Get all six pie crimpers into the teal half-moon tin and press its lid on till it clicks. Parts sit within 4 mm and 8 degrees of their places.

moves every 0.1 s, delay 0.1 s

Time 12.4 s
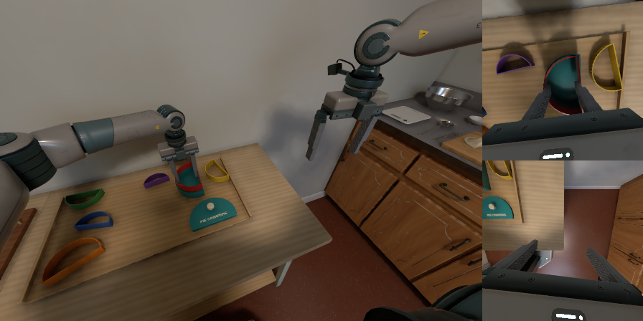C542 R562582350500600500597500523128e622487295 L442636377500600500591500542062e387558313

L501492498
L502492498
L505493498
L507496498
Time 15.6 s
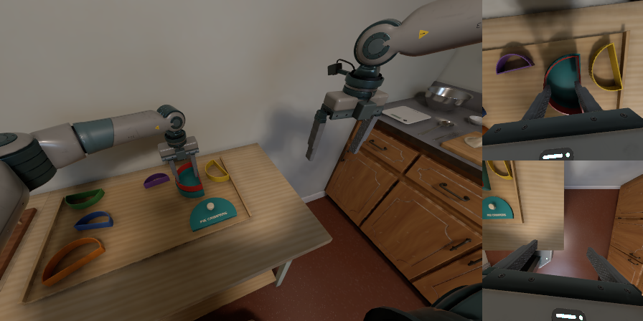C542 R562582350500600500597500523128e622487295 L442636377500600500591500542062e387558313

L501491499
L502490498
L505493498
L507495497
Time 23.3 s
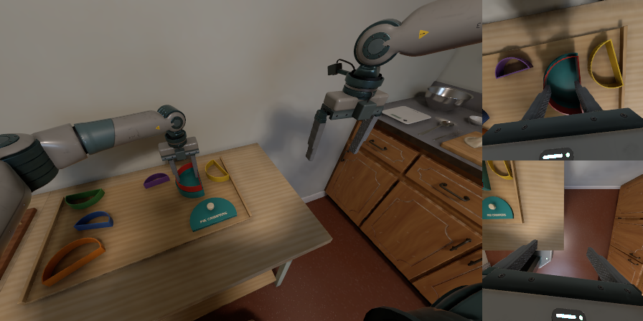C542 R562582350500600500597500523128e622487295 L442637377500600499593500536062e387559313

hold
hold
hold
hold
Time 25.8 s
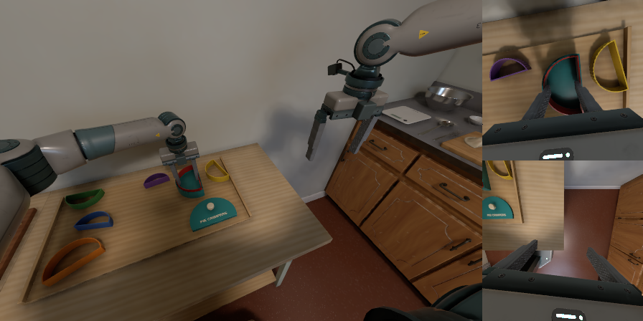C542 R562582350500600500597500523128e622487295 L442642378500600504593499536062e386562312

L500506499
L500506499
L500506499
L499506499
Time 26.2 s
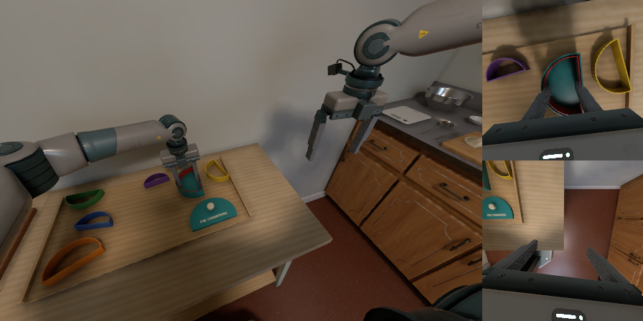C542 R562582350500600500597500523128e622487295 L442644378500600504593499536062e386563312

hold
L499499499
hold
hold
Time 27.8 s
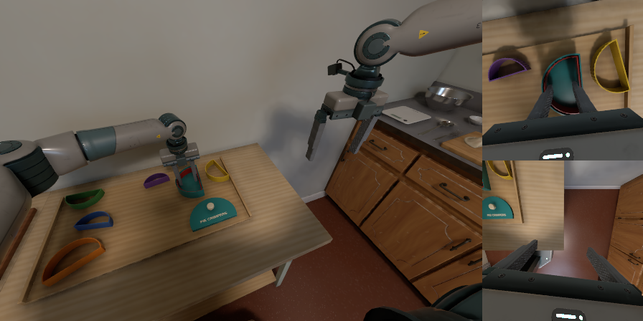C542 R562582350500600500597500523128e622487295 L442640378500600504593499536049e386561312

L481471478499509500500
L467479466499515500500
L456489454499521500500
L448495447499524500500
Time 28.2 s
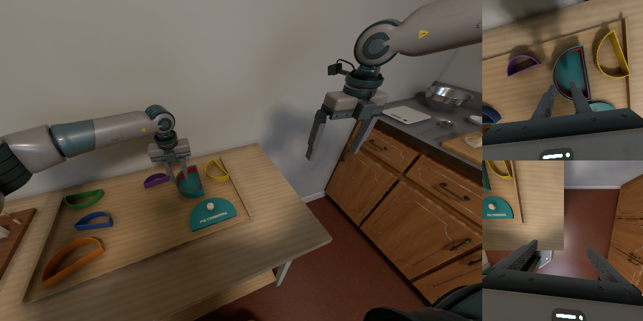C542 R562582350500600500597500523128e622487295 L433632368500600503598500522039e374557304

L446498442498526501500
L445499441498527501500
L445499441498527501500e450497445
L444500441498527500500e453497441
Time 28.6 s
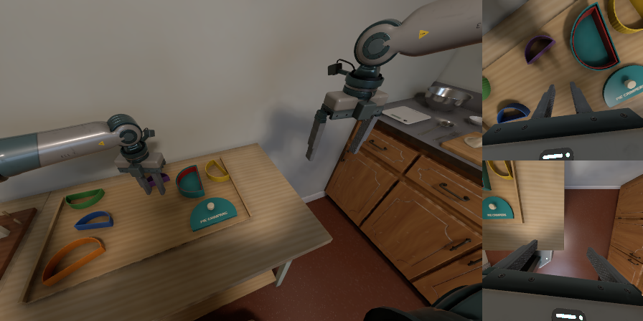C542 R562582350500600500597500523128e622487296 L417632352500600502600500495039e361556292

L444500441498527500500e455497437
L445500440498527500500
L445499441498527500500
L445500441498527500500
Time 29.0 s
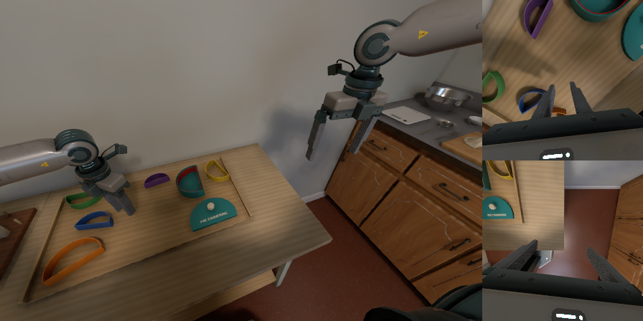C542 R562582350500600500597500523128e622487296 L397632330500600501592500461039e342555265

L445501441499527500500
L448503444499525500500
L452504448499523501500
L462503459499519501500
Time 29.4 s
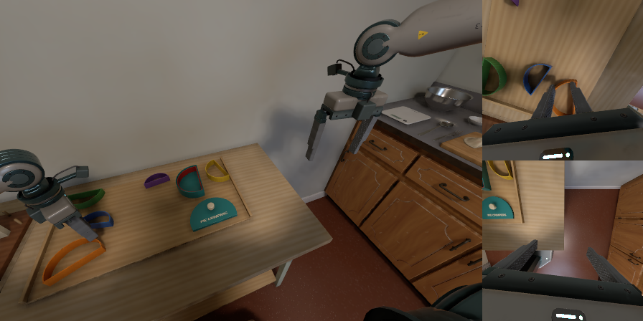C542 R562582350500600500597500523128e622488296 L381633314501600501579500438039e335556246

L475502472499513501500
L487501485499507500500
L495500493
L498499497500501500500
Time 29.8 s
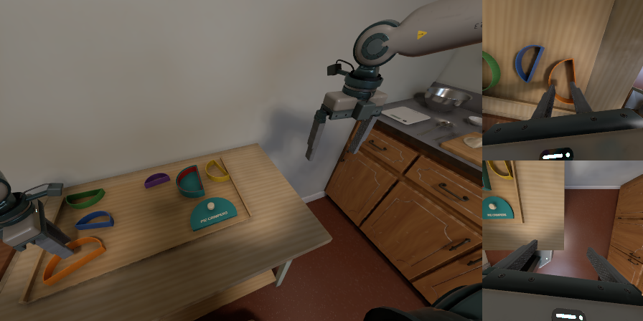C542 R562582350500600500597500523128e622487297 L373634305500600500569500427039e332557231

hold
L500499499
hold
hold
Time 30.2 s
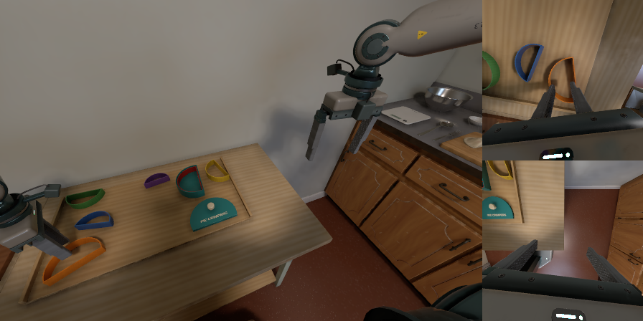C542 R562582350500600500597500523128e622487296 L372634305500600500568500427039e332557230

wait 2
L501499499
L502499499
hold
L502499500
hold
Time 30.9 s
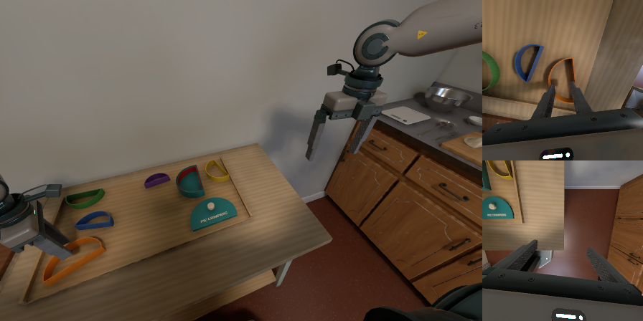C542 R562582350500600500597500523128e622487296 L372634305500600500568500427039e332557230

hold
hold
L500506499
L500513499
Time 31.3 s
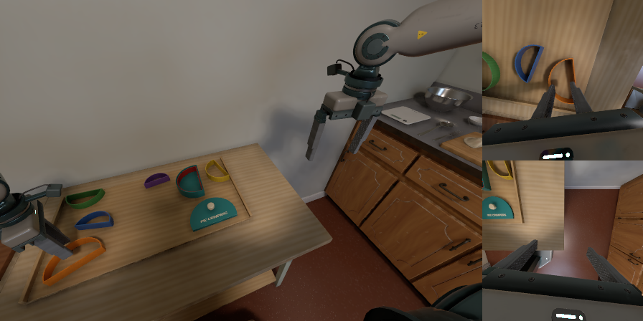C542 R562582350500600500597500523128e622487296 L373634305500600500568500427039e332557230

L501522499e500503504
L501527499
L501525499
L500519499
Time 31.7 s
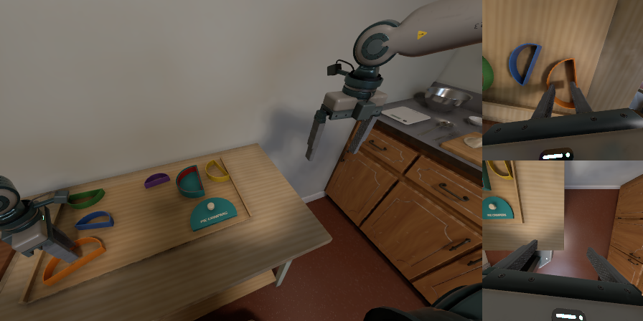C542 R562583350500600500597500523128e622487296 L373642305500600500568500427039e332558231

L501511499
L501505499500500500518
L501501499
L501498499
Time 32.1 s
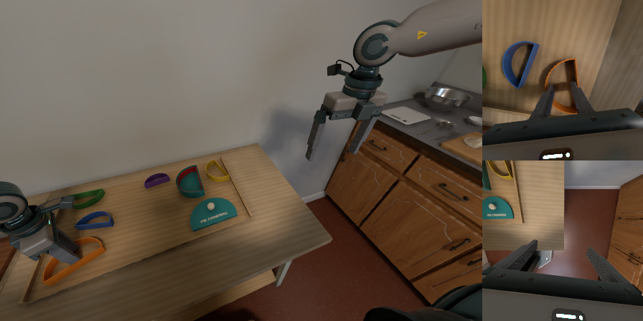C542 R562583350500600500597500523128e622487296 L373646305500600500568499427052e332559232

L500494499
L500487499
L501475500
L503464501
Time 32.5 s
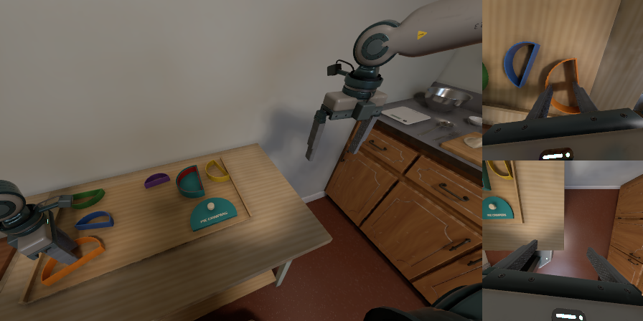C542 R562583350500600500597500523128e622487296 L373642305500600500568500427052e332559231

L510463508500496500500
L518469518500491500500
L532481532500485500500e508493549
L544491545500479500500e516494565
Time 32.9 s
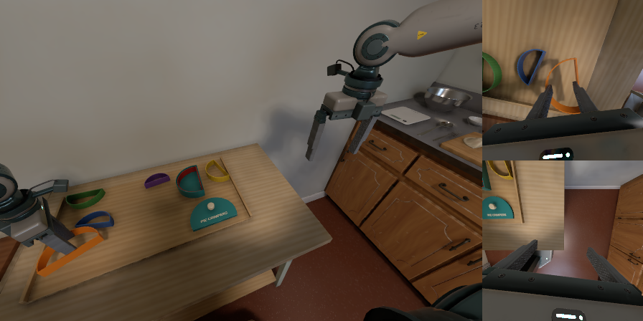C542 R562583350500600500597500523128e622488297 L377632310500600500574500433052e333556238

L553497553500475500500
L557499557500473500500
L559498558500472500500
L559499557500472500500
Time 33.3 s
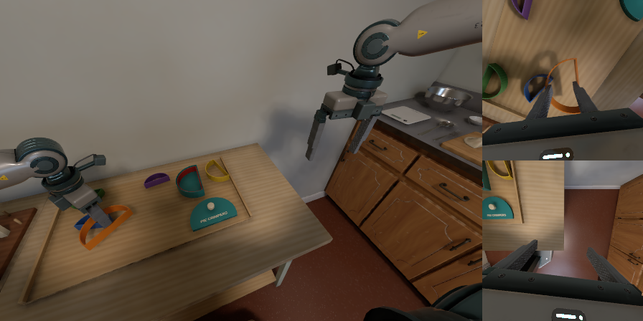C542 R562582350500600500597500523128e622487296 L393631326500600499589499454052e338555257

L559499557501472500500e543500574
L558499558501472500500e549499570
L558499558501472500500
L558500558501472500500
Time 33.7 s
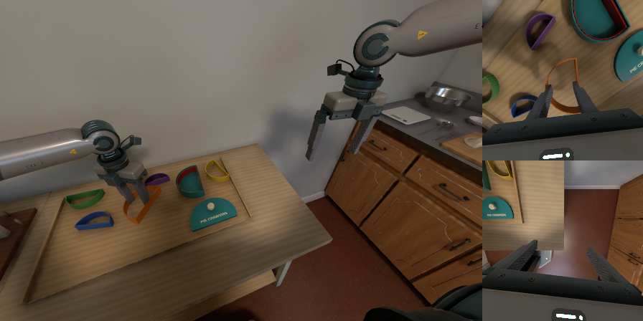C542 R562583350500600500597500523128e622487296 L414632348500600499599500489052e356555287

L558502558501472500500
L557504557501473500500
L553507553501475500500
L546508547501478500500
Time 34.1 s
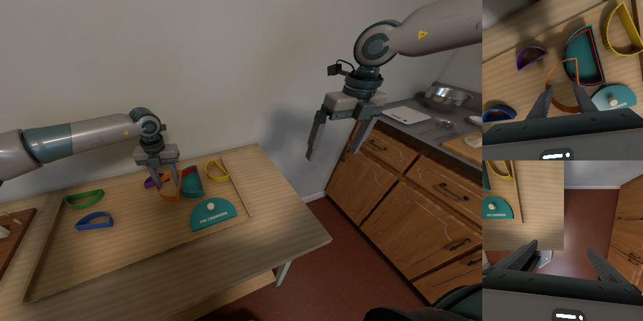C542 R562583350500600500597500523128e622487296 L433633367500600499598500521052e376557306

L533507534501483500500
L520505521502489500500
hold
L502500502
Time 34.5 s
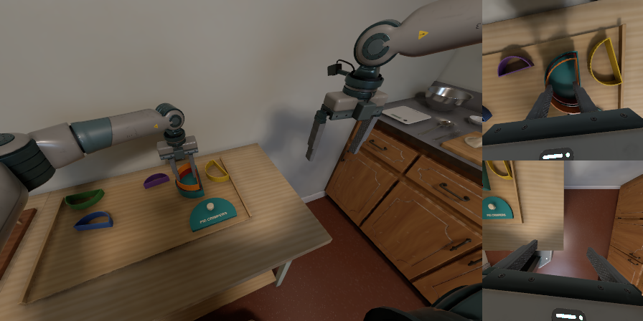C542 R562583350500600500597500523128e622487295 L442635377500600499593500536052e387559312

hold
L499499499500500500500
hold
hold
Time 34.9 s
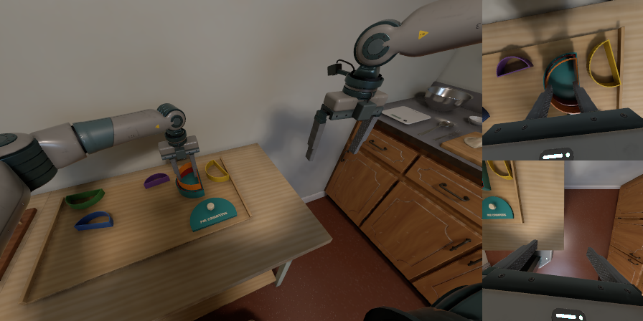C542 R562583350500600500597500523128e622487296 L443635377500600500593500536052e387559313

hold
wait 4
L498499498
hold
hold
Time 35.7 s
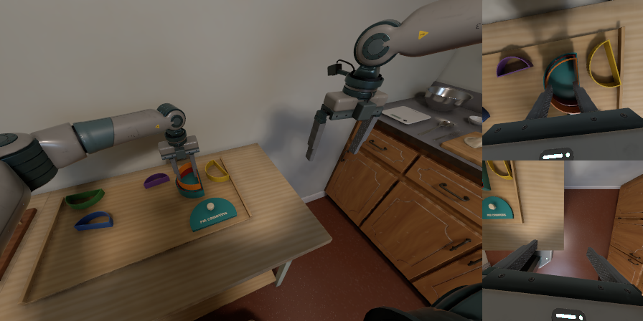C542 R562583350500600500597500523128e622487295 L442635377500600500593500536052e387559313

hold
hold
L499500500
L498502501
L498504501
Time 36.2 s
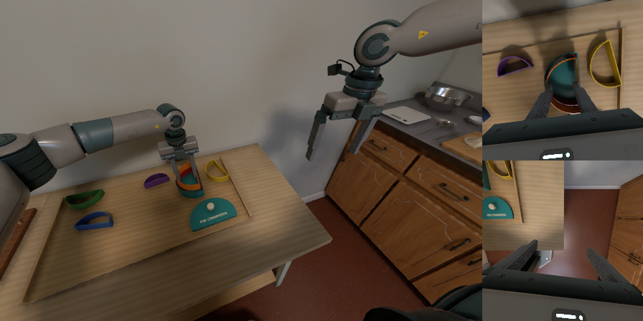C542 R562583350500600500597500523128e622487296 L442635377500600500593500536052e387559313

L498505500
L499506499
L499506499
L499506499
